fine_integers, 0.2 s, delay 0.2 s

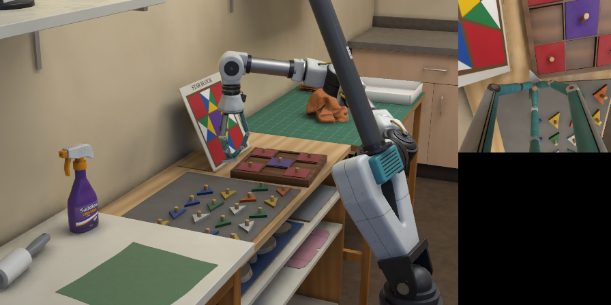R 698 -204 843, 0 0 -100, -91 42 0, 7, tips 0 -10 199, 8 5 199, -8 5 199. Base. Camera -509 1644 1590, 52 -79 -32, -84 -55 0
69752,-20409,84301,-16886,26463,32,656,0,-982,19859,794,494,19854,-838,523,19855,0,0,0

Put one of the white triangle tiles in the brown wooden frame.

70098,-31105,83951,-18931,25128,-64,0,0,222,19450,-759,-478,19177,727,-424,19207,-7,0,-3
